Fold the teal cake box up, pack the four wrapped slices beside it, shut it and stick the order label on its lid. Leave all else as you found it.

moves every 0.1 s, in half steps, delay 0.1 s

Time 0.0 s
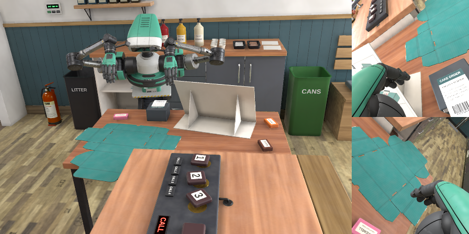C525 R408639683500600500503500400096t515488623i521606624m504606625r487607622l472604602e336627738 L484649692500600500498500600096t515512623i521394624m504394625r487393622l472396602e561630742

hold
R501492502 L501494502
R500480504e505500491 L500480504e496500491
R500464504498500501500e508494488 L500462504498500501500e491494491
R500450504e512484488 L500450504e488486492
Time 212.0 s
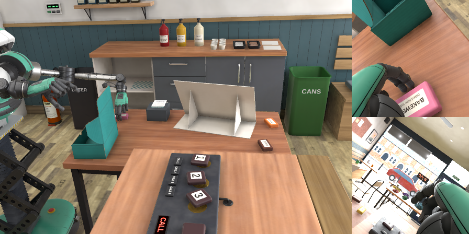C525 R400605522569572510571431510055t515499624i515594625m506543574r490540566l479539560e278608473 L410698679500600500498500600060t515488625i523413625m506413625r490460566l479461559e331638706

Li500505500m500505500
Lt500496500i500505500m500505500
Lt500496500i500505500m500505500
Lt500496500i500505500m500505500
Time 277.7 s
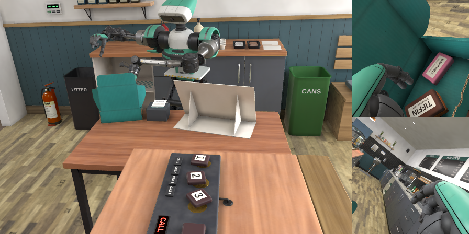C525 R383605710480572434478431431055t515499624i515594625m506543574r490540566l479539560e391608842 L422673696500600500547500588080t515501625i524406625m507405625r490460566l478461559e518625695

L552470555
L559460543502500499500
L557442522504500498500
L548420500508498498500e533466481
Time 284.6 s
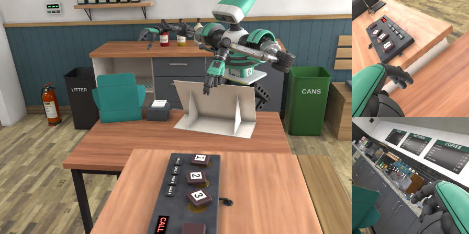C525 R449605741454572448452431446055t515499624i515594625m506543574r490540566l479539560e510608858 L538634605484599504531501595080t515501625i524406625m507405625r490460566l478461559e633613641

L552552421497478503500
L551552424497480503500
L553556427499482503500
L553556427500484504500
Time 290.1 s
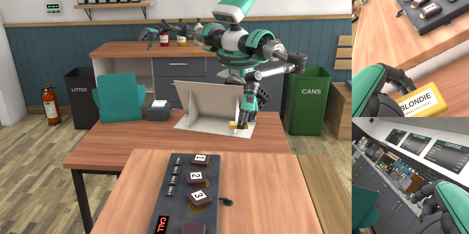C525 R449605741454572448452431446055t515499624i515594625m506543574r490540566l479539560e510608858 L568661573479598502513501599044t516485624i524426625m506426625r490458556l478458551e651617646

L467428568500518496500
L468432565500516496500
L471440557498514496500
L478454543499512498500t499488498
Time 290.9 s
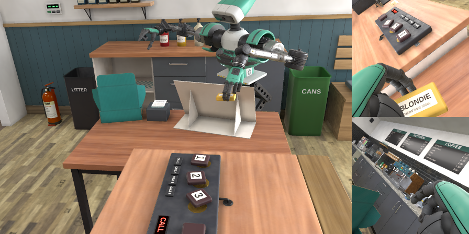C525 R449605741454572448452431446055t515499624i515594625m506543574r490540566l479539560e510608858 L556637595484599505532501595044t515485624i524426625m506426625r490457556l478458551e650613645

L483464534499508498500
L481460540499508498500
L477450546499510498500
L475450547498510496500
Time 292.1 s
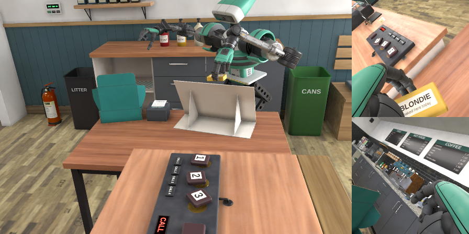C525 R449605741454572448452431446055t515499624i515594625m506543574r490540566l479539560e510607858 L547620612489599504544502590044t515485624i524426625m506426625r490457556l478458551e641609643

B501488507
B502483510
B502479514
B503475517
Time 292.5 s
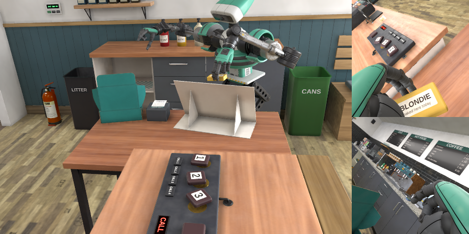C525 R446605741455572447454431445055t515499624i515594625m506543574r490540566l479539560e505607859 L548620614488599504542501591044t515485624i524426625m506426625r490457556l478458551e640609647

B503471520
B504467522
B504462525
B505458527
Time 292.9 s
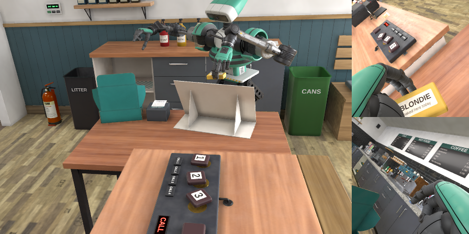C525 R439605741458572444457431442055t515499624i515594625m506543574r490540566l479539560e491607862 L548620620488599503537502593044t515485624i524426625m506426625r490457556l478458551e638609658

B505454530
B506451532
B507448535
B507445536
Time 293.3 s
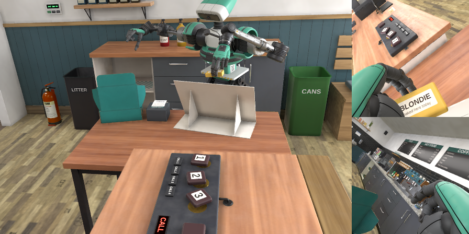C525 R428605741464572441462431439055t515499624i515594625m506543574r490540566l479539560e469607866 L547620629488599502529502596044t515485624i524426625m506426625r490457556l478458551e633609675

B507442538
B508440540
B509438542
B509435543
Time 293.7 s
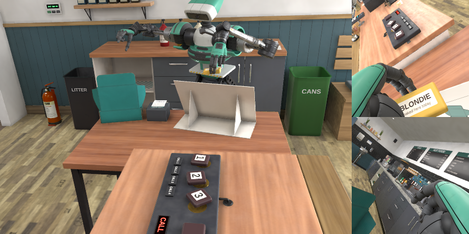C525 R414605738470572437469431435055t515499624i515594625m506543574r490540566l479539560e440607867 L544620641488599501518502598044t515485624i524426625m506426625r490457556l478458551e625609696

B509433544
B509432545
B509432545
B509431546
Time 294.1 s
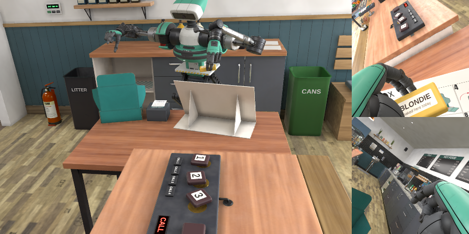C525 R397605734479572434478431431055t515499624i515594625m506543574r490540566l479539560e407607865 L540620654488599499505502600044t515485624i524426625m506426625r490457556l478458551e613609720

B510430546
B510430546
B509431546
B509431546
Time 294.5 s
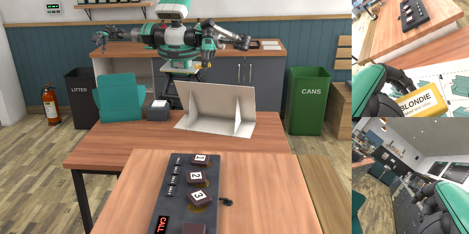C525 R381605726488572432487431429055t515499624i515594625m506543574r490540566l479539560e373607858 L533620667488599497491502600044t515485624i524426625m506426625r490457556l478458551e597609742

B509432545
Lt502488498 B509433544
B509435543
B509436542
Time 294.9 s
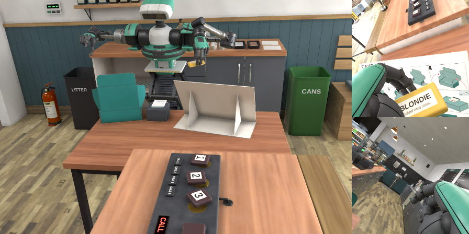C525 R367605717498572431497431428055t515499624i515594625m506543574r490540566l479539560e341607846 L525620679489599496477502597044t516485624i524426625m506426625r490457556l478458551e578609762

B508439541
B507441539
B507444537
B507446535
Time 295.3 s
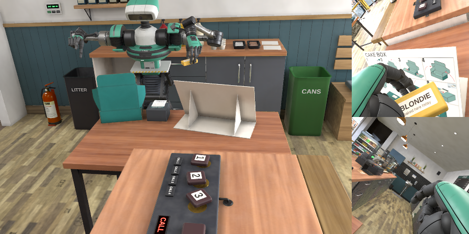C525 R354605707506572431506431428055t515499624i515594625m506543574r490540566l479539560e313607832 L516620689489599494466502594044t517485624i524426625m506426625r490457556l478458551e559609777

B507449534
B506453531
Lt500488499 B505457529
B504461526
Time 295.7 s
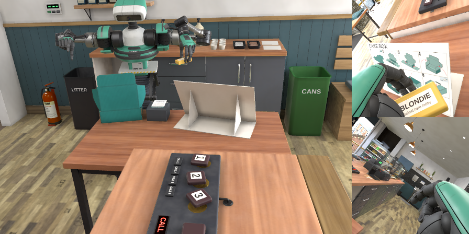C525 R345605698513572432513431429055t515499624i515594625m506543574r490540566l479539560e292607818 L508620696490599493456502590044t517485624i524426625m506426625r490457556l478458551e542609788

B504465523
B504469520
B503473518
B502477515
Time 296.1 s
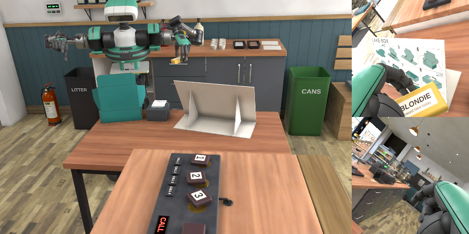C525 R340605691518572433518431430055t515499624i515594625m506543574r490540566l479539560e278607807 L502620700491599493450502587044t516485625i524426625m506426625r490457556l478458551e529609795

B502482512
B501486509
B501491506
Lt499488498m499506498
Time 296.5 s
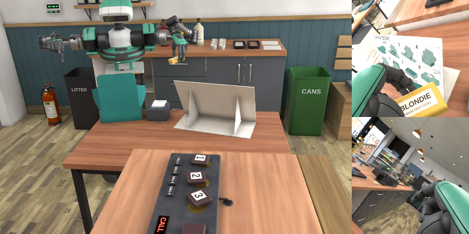C525 R337605687521572434521431431055t515499624i515594625m506543574r490540566l479539560e270607801 L499620703491599492447502585044t516485625i524426625m506426625r490457556l478458551e522609798

hold
hold
hold
hold
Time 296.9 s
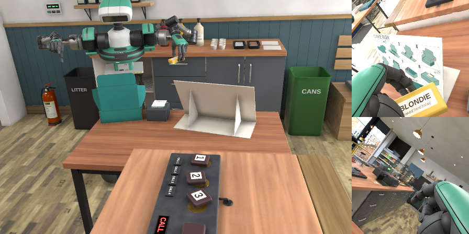C525 R337605686521572434521431431055t515499624i515594625m506543574r490540566l479539560e270607800 L499620703491599492447502584044t515485624i524426625m506426625r490457556l478458551e521609798

hold
L475512503502502499500
L452528506502504499500
L434540510504506498500
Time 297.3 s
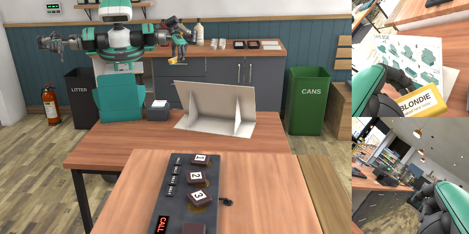C525 R337605686521572434521431431055t515499624i515594625m506543574r490540566l479539560e270607800 L497621703491599493447501585044t515485624i524426625m506426625r490457556l478458551e521609798

L428542511504508498500
L438538509504508498500
L454530506504506498500
L454532506504508498500
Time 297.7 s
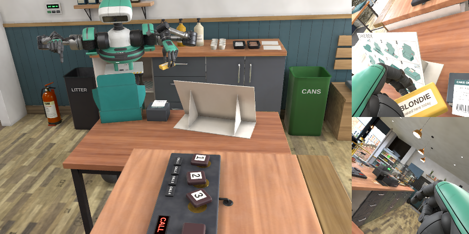C525 R337605686521572434521431431055t515499624i515594625m506543574r490540566l479539560e270607800 L483630705492600495451500587044t515485624i524426625m506426625r490457556l478458551e520612795

L448538506502510499500
L452534505502508499500
L458528504501508497500
L453532504501510497500e493504485
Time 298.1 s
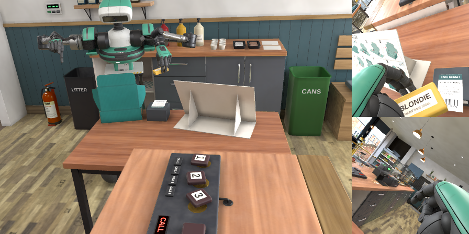C525 R337605686521572434521431431055t515499624i515594625m506543574r490540566l479539560e270607800 L473637706493600498457499590044t515485624i524426625m506426625r490457556l478458551e519614792

L447540504501510497500
L452536505502510499500
L458532504502508499500
L453534504501510497500
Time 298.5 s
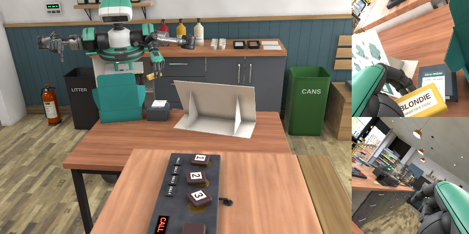C525 R337605686521572434521431431055t515499624i515594625m506543574r490540566l479539560e270608800 L463645707495600499463499593044t515485624i524426625m506426625r490457556l478458551e517616788

L447542504501512497500
L451540503501512497500
L455534503499510498500
L453534504499512498500
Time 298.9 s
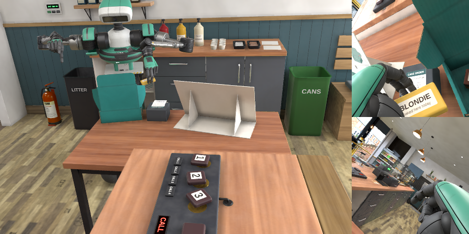C525 R337605686521572434521431431055t515499624i515594625m506543574r490540566l479539560e270608800 L453653707496600500471498596044t515485624i524426625m506426625r490457556l478458551e514619783

L449542504499514498500
L435552501499516498500
L421558496499518498500e463522462
L411548484500514504500e452522454
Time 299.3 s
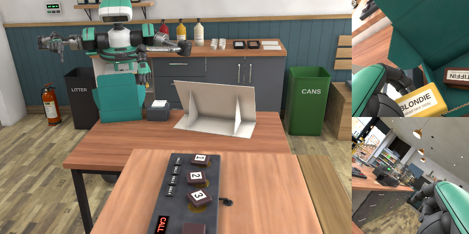C525 R337605686521572434521431431055t515499624i515594625m506543574r490540566l479539560e270608800 L441662708498600500480499598044t515485624i524426625m506426625r490457556l478458551e509624778

L409534469498508510500e445524453
L407524461496504515500e442524454
L408516454498502519500
L411514451498500521500
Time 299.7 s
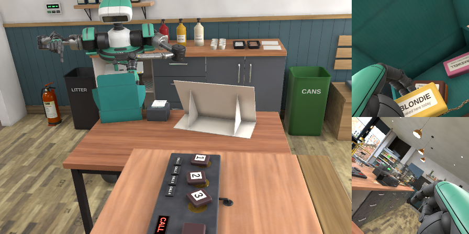C525 R337605686521572434521431431055t515499624i515594625m506543574r490540566l479539560e270607800 L422671702492600499488500599044t515485624i524426625m506426625r490457556l478458551e498629768

L413510450496500520500
L425508457497500517500
L441506468498498514500
L467502482
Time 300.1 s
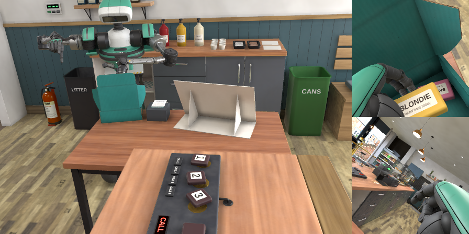C525 R337605686521572434521431431055t515499624i515594625m506543574r490540566l479539560e270608800 L403674691479598499489499599044t515485624i524426625m506426625r490457556l478458551e485633760

L490498493e494496496
hold
hold
hold
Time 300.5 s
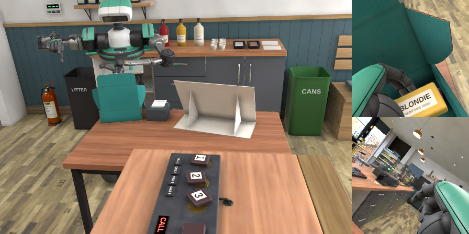C525 R337605686521572434521431431055t515499624i515594625m506543574r490540566l479539560e270607800 L399674689476597497488500599044t515485624i524426625m506426625r490457556l478458551e481634759

hold
L500518487
L501538473
L499554470
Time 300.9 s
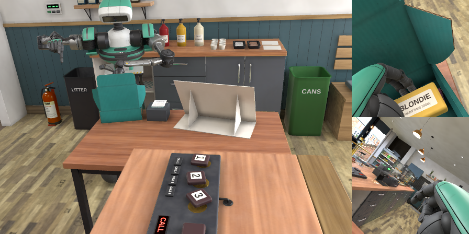C525 R337605686521572434521431431055t515499624i515594625m506543574r490540566l479539560e270607800 L399677687476597497488500599044t515485624i524426625m506426625r490457556l478458551e481634759

L498558472
L501550482
L501538493
L502530499
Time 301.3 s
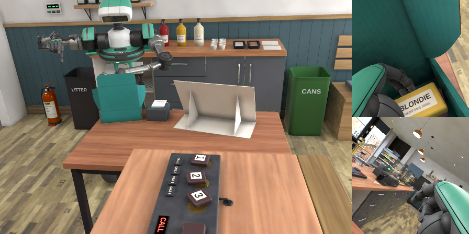C525 R337605686521572434521431431055t515499624i515594625m506543574r490540566l479539560e270608800 L399688682476597498488499599044t515485624i524426625m506426625r490457556l478458551e477639759

L501524502e499504503
L499514503
hold
hold
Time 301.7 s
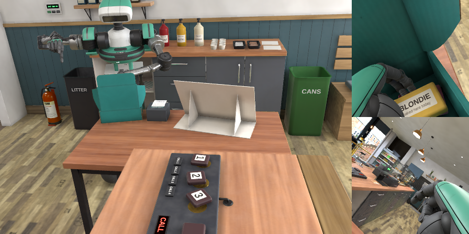C525 R337605687521572434521431431055t515499624i515594625m506543574r490540566l479539560e270607800 L399692682476597497488500599044t515485624i524426625m506426625r490457556l478458551e476640759

hold
L500500500500500500500
hold
hold
L500500500
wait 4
Rt501497500i500503500 Lt500492499i500504500m500504499
Rt500492500i500508500 Lt500498500i500501500m500501500
Rt500489499i500511499 Lt500501500i500499500m500499500
Lt500501500i500498500m500499500
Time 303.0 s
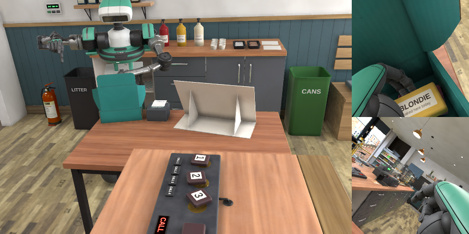C525 R337605686521572434521431431060t515496624i515598625m506543574r490540566l479539560e270607800 L399692682476597497488500599044t515485624i524426625m506426625r490457556l478458551e476640759

Lt500502500i500498500m500498500
Lt500502500i500497500m500497500
Lt500506500i500493500m500491500r500501502l500501501
Lt500510500i500487500m500484500l501502503
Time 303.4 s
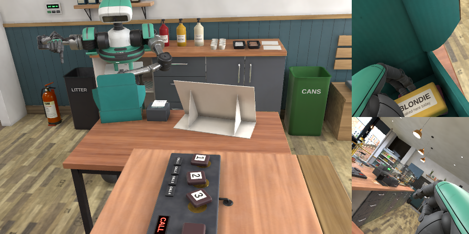C525 R337605686521572434521431431071t515488623i515605624m506543574r490540566l479539560e270607800 L399692682476597497488500599049t515488624i524424625m506424625r490457556l478458551e476640759

Lt500514500i500483500m501475500r500502506l501502506
Lt500516500i500484500m501470498r500501504l501502504
Lt500516498i500484499m501469496l500500502
Li500489499m501475495r500500502l500500502
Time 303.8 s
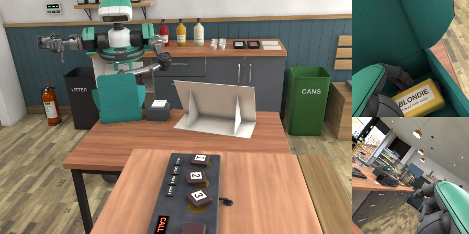C525 R337605686521572434521431431072t515488623i515606624m506543574r490540566l479539560e270607800 L399692682476597497488500599083t515502625i524406625m506402625r490459561l479461556e476640759

Ll500500502
Lt500502500i500497500m500492498r500500502
Lm500498500r500500502l500500502
Lm500503501r500500502
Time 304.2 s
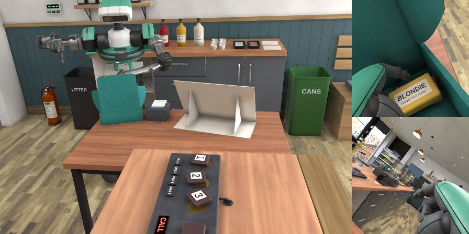C525 R337605686521572434521431431072t515488623i515606624m506543574r490540566l479539560e270607800 L399692682476597497488500599096t515512623i524395624m507380621r490459563l478461558e476640759

Lm500505502r500500502
Lm500508502
Lm500510503r500501501
Lm500509502
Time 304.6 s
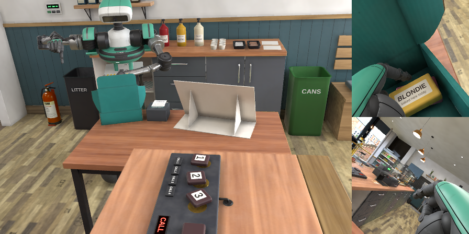C525 R337605686521572434521431431072t515488623i515606624m506543574r490540566l479539560e270607800 L399692682476597497488500599096t515512623i524396625m507384623r490459565l478461559e476640759

hold
hold
L501494502
L500472504
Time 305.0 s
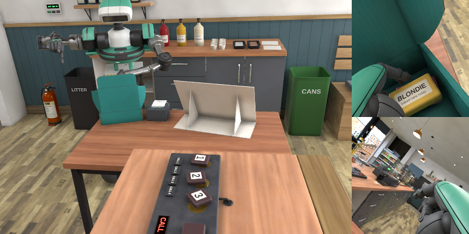C525 R337605686521572434521431431072t515488623i515606624m506543574r490540566l479539560e270607800 L399692682476597497488500599096t515512623i524396625m507393625r490460566l478461559e476640759

L500446509
L499424516
L498420525t500503499
L498438529t501504499e516474497
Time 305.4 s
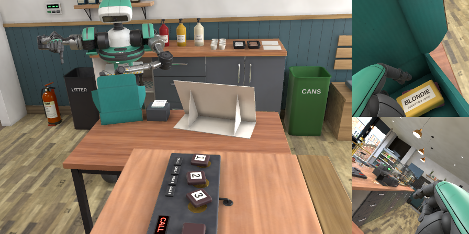C525 R337605686521572434521431431072t515488623i515606624m506543574r490540566l479539560e270607800 L399682684476597497488500599096t515509624i524396625m507393625r490460566l478461559e478637759

L506460532502502499500t500502499
L528474538502506495500
L555478543501508488500
L579482543500510487500
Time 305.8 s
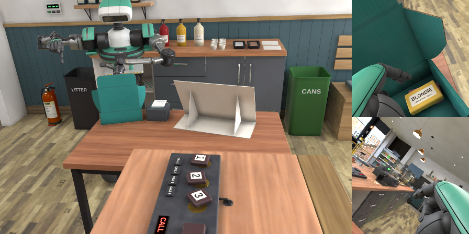C525 R337605686521572434521431431072t515488623i515606624m506543574r490540566l479539560e270607800 L401672691477597497489500599096t515513623i524396625m507393625r490460566l478461559e484633760

R504504500503500501500 L594486543501512484500e576478542
R514524492512500501500 L601488542501512482500e577474548
R527550481521498502500 L600488540502512481500e573474554
R538572474529498502500 L601488537502512481500e567478560
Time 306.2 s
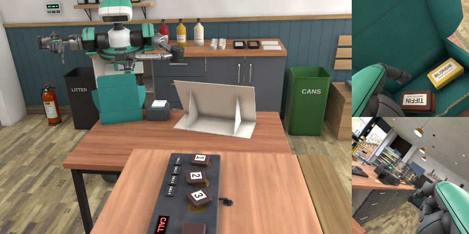C525 R338607686520574436521433429072t515488623i515606624m506543574r490540566l479539560e270608798 L420668700488599498497501600096t515513622i524396625m507393625r490460566l478461559e499629769

R545586468536498501500 L602486530501512484500e563476566
R549592469538498502500 L605484518502508490500e560472569
R549592469538496502500 L602478502
R549592467537496503500 L590476476501502502500
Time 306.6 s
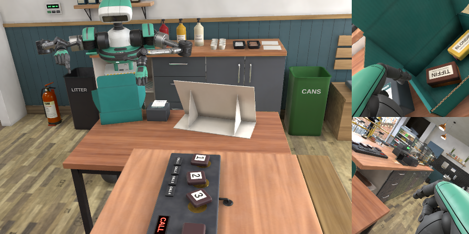C525 R347626681520588457524453415072t515488623i515606624m506543574r490540566l479539560e274613783 L441665707499600500505500600096t515513622i524396625m507393625r490460566l478461559e512623783

R549592467537498503500 L574474451499500507500
R549592467538498502500 L551478424499500516500
R547590468537498503500 L530482407498500521500
R539578471531498501500 L515488412498500519500
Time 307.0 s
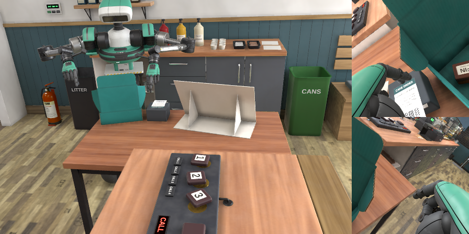C525 R358646675519597484527479406072t515488623i515606624m506543574r490540566l479539560e283619766 L457661698493600500506501600096t515513622i524396625m507393625r490460566l478461559e516621788

R529558478522498501500e540510457 L508492430498500514500
R516530491512498501500 L503494463
R504506500503500501500
hold
